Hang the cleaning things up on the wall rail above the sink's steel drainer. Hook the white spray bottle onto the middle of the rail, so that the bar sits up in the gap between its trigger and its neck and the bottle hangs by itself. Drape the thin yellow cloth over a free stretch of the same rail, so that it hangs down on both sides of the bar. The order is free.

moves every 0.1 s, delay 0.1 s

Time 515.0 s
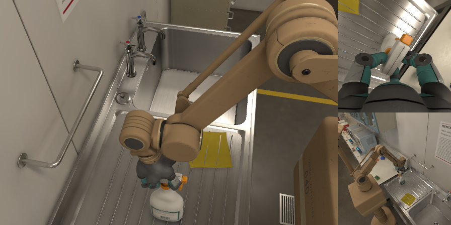C551 R497701355527596494479500402029t500473618i521512616m479512616e549577347

Rt500516491i488492491m513492491
hold
Ri488492491m512492490
Rt500517490i489492491m511492490
Ri489492491m511492490
Ri490492491m511492490
Ri490492491m511491490
Ri490491491m511491490
R500499501i490491491m510491490
R500494501500503500500i490491491m510491490
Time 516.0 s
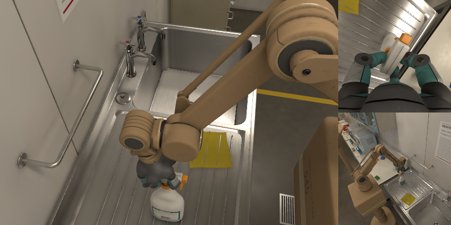C551 R497701355527596494479500402026t500472618i518511616m481511616e549576347

R500487501500508500500i491491491m510490490
R500478503500516500500t500517489i491491491m510490490
R500473504500523500500i491490491m509490490
R500472506500529500500i491490491m509490490
R498471508500532500500i492490492m509490491
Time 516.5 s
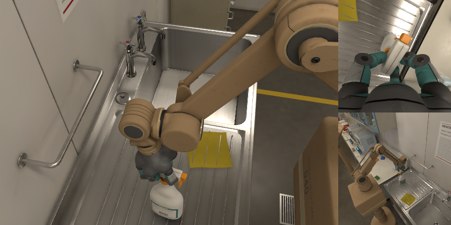C551 R496694356525596488458500409026t500472618i518511616m481511616e552571348

R497473509500533500500t500518489i492490492m509490491
R497476510500533500500i492490492m509489491
R496479511500532500500i492490492m508489491
R495479513499532500500i493490492m508489491
R495480514499533500500i493490492m508489491
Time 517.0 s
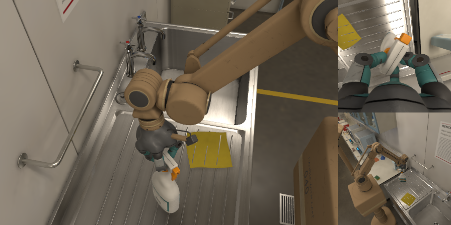C551 R494682361514596476414500449026t500472618i518511616m482511616e560563352

R495481514498533499500i493490492m508489491
R494482514498532499500t500518488i493490492m508489491
R492483515498532500500i493489492m507489491
R491484515498533501500i494489492m507489491
R491485516498533501500i494489492m507489492
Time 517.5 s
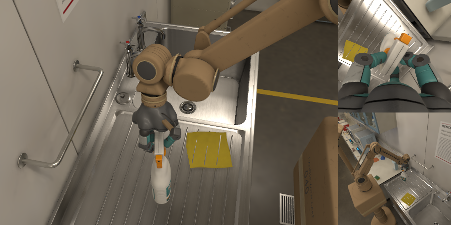C551 R490673368498595469400500506026t500472618i518511616m482511616e566558356

R490486516497532501500i494489493m507489492
R490486516497532501500i494489493m506489492
R488488515498533502500i495489493m506488492
R487489515498533502500i495489493m506488493
R487489514498532503500i495489493m506488493
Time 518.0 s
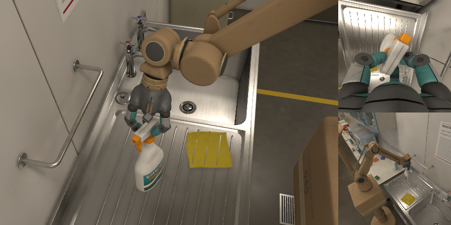C551 R484667377478594473422500562026t500472618i518511616m481511616e571554358

R486490514498532503500t500519488i495489493m505488493
R484491513499533503500i495489493m505488493
R483492513499533503500i496489494m505488493
R482493511500533503500i496489493m505488493
R480494510500532503500i496489493m505488493
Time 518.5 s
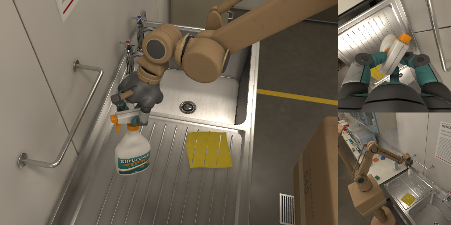C551 R476664384462592489471500596026t500472618i518511616m481511616e572553357

R478494509500529503500i496488493m504488493
R477495509500525503500i496488494m504488494
R480496506501517502500t500519487i497488494m504488494
R485497504501510501500i497488494m504488494
R493497502i497488494m504488494
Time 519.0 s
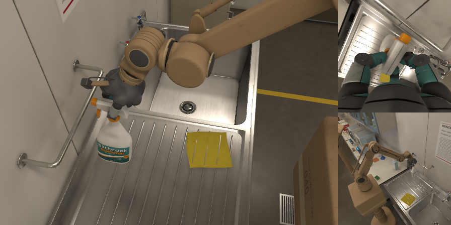C551 R464662390458591509519500598026t500472618i518511616m481511616e568556355

Ri497488494m503488494
Ri497488494m503488494
R502497499500500501500i497488494m503488494
R501497499i497488494m503488494
R500497499i497488494m503488494
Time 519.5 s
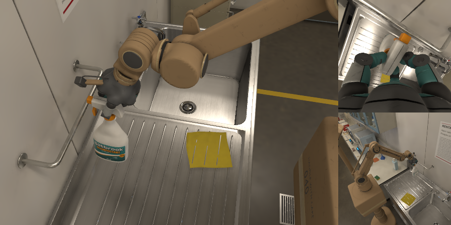C551 R462662390459590510523499597026t500472618i519511616m481511616e567557355

R496495500i497488494m503488494
R492494501i497488494m503488495
R486493502501500501500i497488494m503488495
R482492503i497488494m503488495
R482491503501501501500i497488494m503488495
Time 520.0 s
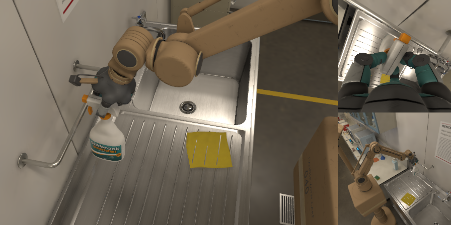C551 R458661391459590511523499597026t500472618i519511616m481511616e565559355

R484492503501501501500i497488494m503488494
R488495502i497488494m503488494
R491498502i497488494m503488494
R493501501t500519486i497488494m503488494
R495504501i497488494m503488495
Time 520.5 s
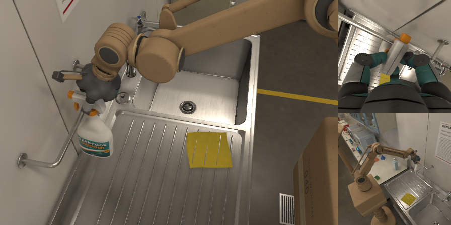C551 R449660392459590512524497597026t500472618i519511616m481511616e561563355

R497508500i497488494m503488495
R499510500i497488494m503488495
R500511500501500502500i497488494m503488495
R499511500501500503500i497488494m503488495
R499511500500500504500i497488494m503488495
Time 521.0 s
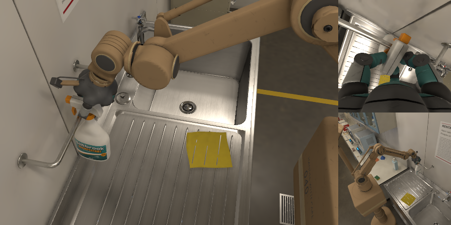C551 R447666393458590513524497597026t500472618i519511616m481511616e558567356

R500510500500500503500i497488494m503488495
R501508500500500502500i497488494m503488495
R500504500500500502500t500519487i497488494m503488495
R501501500i497488494m503488495
Ri497488494m503488495
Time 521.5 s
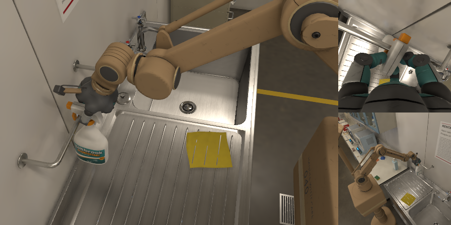C551 R446672393455588513524497597026t500472618i519511616m481511616e556570357

Rt500516492i486492488m514492489
hold
hold
hold
R501500500t500510495i494497495m506497495
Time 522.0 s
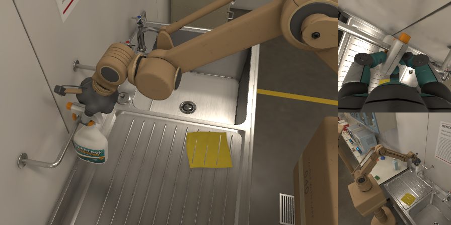C551 R446672393454588513524498597025t500471619i517510615m483510615e556570357

R501500501t500501499i501500500m499500500
R501499502t500500499
R501498502t500500499i502501500m499501500
R503495500t500500499m499501500
R506491499i502501500m498501500
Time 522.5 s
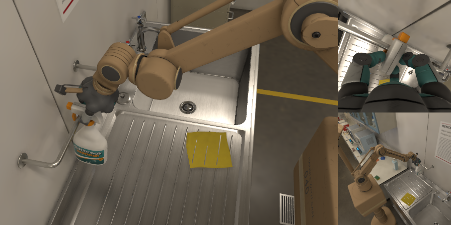C551 R446672393454588513524498597028t500468619i518510616m482510616e556570357

R511485497t500496500i506503501m494503501
R515482496t500491500i513508502m487508502
R518482496t500489501i514508503m483510503
R518485496t500494501m488507503
R516489496t500499501i507504502m494504502
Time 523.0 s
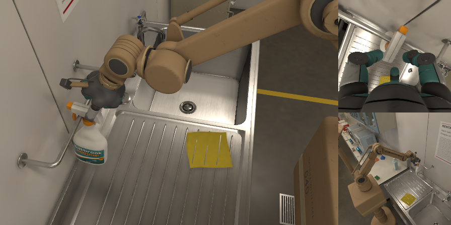C551 R451666392454588513524498597044t500463619i526515617m474515617e561563356

R512493497t500501500
R506496499
hold
R500500500
hold
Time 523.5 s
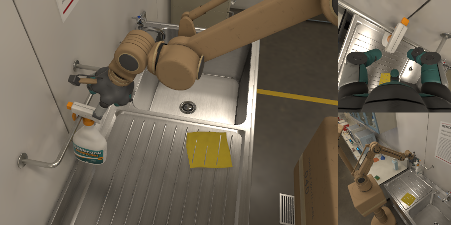C551 R457661391454588513524498597059t500460620i534520619m465520620e565558355

R502500499500500499500t500502500i499499500m501499500
R509500500500500498500t500505500i496498500m504498500
R519501501500500497500
R534506504499500495500t500505500i496498500m504498500
R546511508498501493500t500501500i499500500m501500500
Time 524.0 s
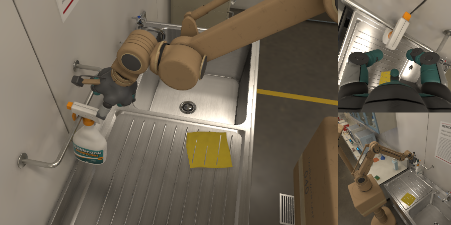C551 R461662391456589513524497597053t500463620i532519619m468519620e567557354

R551519515497501492500t500505498i494496497m507496497
R551526522497500492500t500501500i499500500m501499500
R547531526498500492500t500501500i498499500m502499500
R544534529498500492500t500506498i493496497m507496497
R541537530498501492500t500500501i501500501m500500501
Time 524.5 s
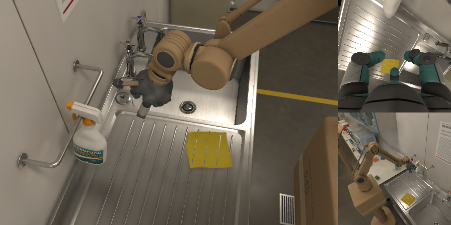C551 R486673399468594510524498597046t500467619i529517619m471517619e571555360

R539539531498501492500t500501500i499499500m502499500
R537541531498500492500t500497501i503502502m497502502
R535542531498500492500
R533544532498501492500
R531545531498501493500
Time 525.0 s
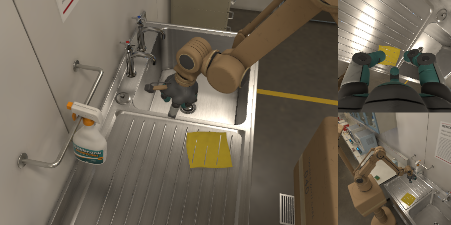C551 R506694415480598506524499597043t500467619i528516619m472516619e568566375

R528547530498500493500
R526549528498500492500
R522550524498501491500
R517548519498501492500
R511537512498500493500
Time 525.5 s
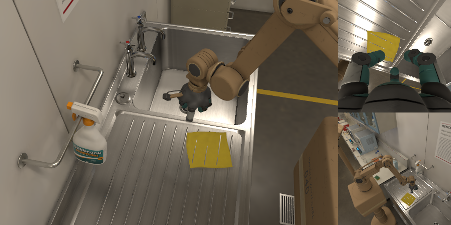C551 R521720430494600503525499597045t500467619i529517619m472516620e565587391

R506524506499500495500
R502511502
R501503500
hold
hold
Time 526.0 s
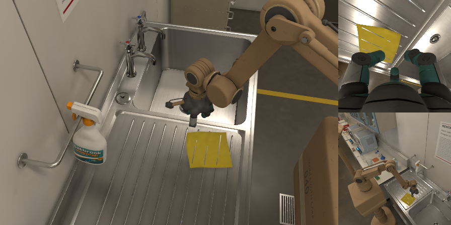C551 R524732433501600501525499597045t500467619i529517619m472516620e563599395

R500500500
R500504500e500505500
R500512500e500513500
R500520500e500521500
R500525500e500525500
R500527500e499527501
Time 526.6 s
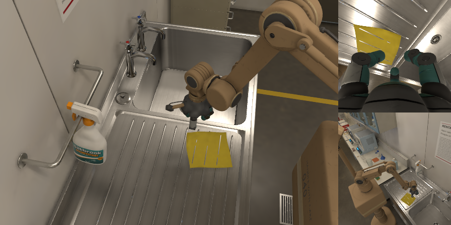C551 R524737433501600501525499597045t500467619i529517619m472516620e563604395

R500526500e499526501
R500521500e500522500
R500513500e501514500
hold
hold
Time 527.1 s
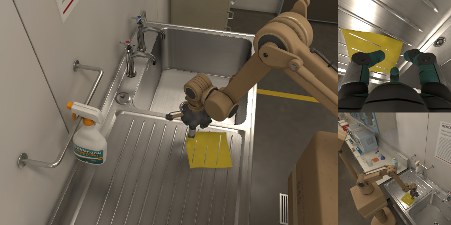C551 R524749433501600501525499597045t500467619i529517619m472516620e563616395

R501500499
hold
hold
R499506500499499500500
R498513499499498500500
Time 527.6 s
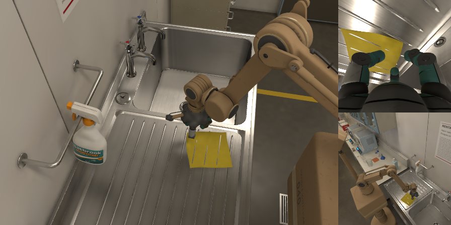C551 R524749433500600501525499597045t500467619i529517619m472516620e563616395

R497519498500497500500
R497521498500497501500
R498519499
R500516499
R500511499
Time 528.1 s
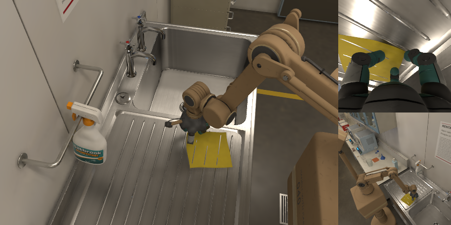C551 R523758433500600500521500598045t500467619i529517619m472516620e561625396

R500507500
R500503500
hold
Rt500500501
hold
Ri499499500m501500500
Rt500503500i496498500m504498500
Rt500504500
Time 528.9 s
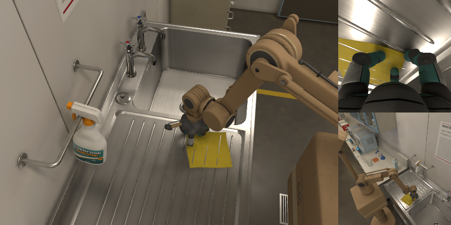C551 R523761432500600500521501598044t500468619i529517619m472516619e561627396

Rt500504500i496498500
Rt500504500i496498500m503498500
Rt500504500i496498500m503498500
Rt500503501i496498500m503498501
Rt500503501i496498500m503498501
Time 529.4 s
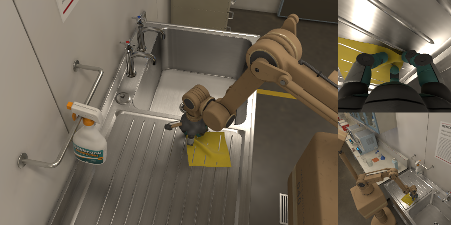C551 R523761432500600500521500598032t500474619i524514619m477513619e561627396

Rt500503501i496498500m503498501
Rt500504501i496497501m504497503
Rt500504500i495497503m505497503
Rt500505500i494497502m505497502
Rt500505500i494497501m503498501
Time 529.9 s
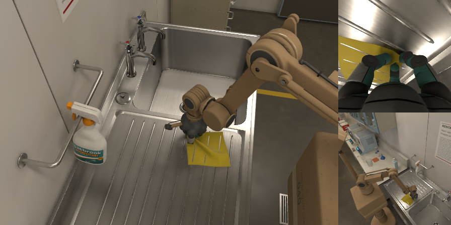C551 R523761432500600500521500598018t500480620i518511621m484509621e561627396

Rt500505500
Rt500505500i497498499m502499499
Rt500505500
R500505499499500499500t500505499i498499499
Rt500505498
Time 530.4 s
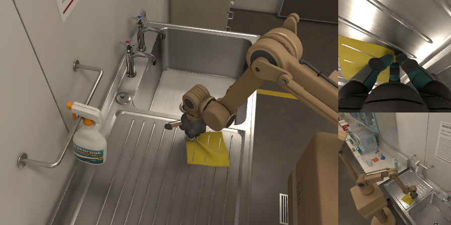C551 R522760433499600501521500598007t500486620i513508622m489507621e561627396

Rt500505497
Rt500504498
Rm496502502
Rt500506496i493496496m505497497
Rt500513490i483490487m515491488
Rt500519485i476486478m522487479
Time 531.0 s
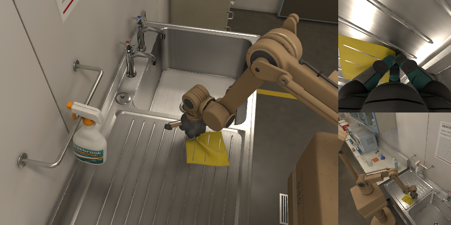C551 R522761432500600500521500598003t500490619i511507621m489506620e561627396

hold
hold
R500495500500500501500
R500485499501499503500
R499468498502497505500t500519485m522487479
R497454496503495506500
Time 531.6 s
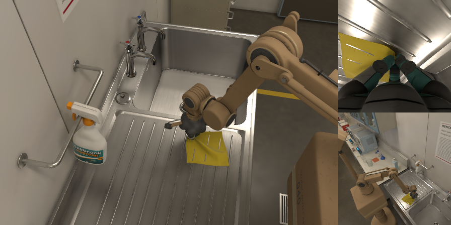C551 R522758432499600501521500598001t500490619i510506620m490506620e561624395

R495446494503495507500
R493445493504495508500t500521483i476486476m523487477
R491444492504495508500
R490444490504495507500
R488444489504495507500
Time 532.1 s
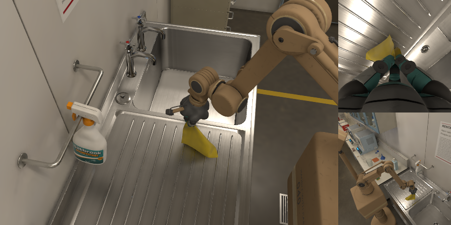C551 R519731429486599506512496599001t500490619i510506620m490506620e567599389

R487444488504494508500
R486445488504494508500
R485446488504495508500
R483446487504495508500
R481446487504495508500
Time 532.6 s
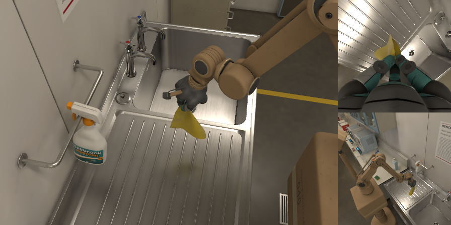C551 R513705424474596511504490599001t500490619i510506620m490506620e577576375

R480447487504494508500
R479448487504494509500t500522482m523486476
R478448488504495509500
R476448488504494509500
R474449488504494509500
